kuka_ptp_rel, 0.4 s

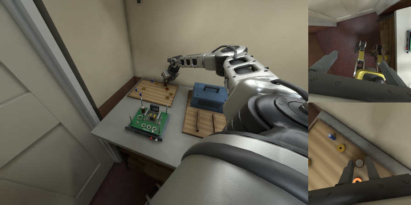R joints 92 66 -116 56 -78 43 4, 548 -586 45, 46 -12 -88, -25 -97 0, 30. L joints 155 50 -111 116 -41 101 -117, 282 192 366, 0 0 -100, 0 -100 0, 110. Torso joints 350. Base. Head -42 42. Camera 102 -57 450, 55 -50 -67, -67 -74 0

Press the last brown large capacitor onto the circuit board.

R: PTP_REL {A1 -0.15, A2 -0.07, A3 -0.03, A4 0.10, A5 -0.07, A6 -0.21, A7 0.21}
R: GRIP(0.4)
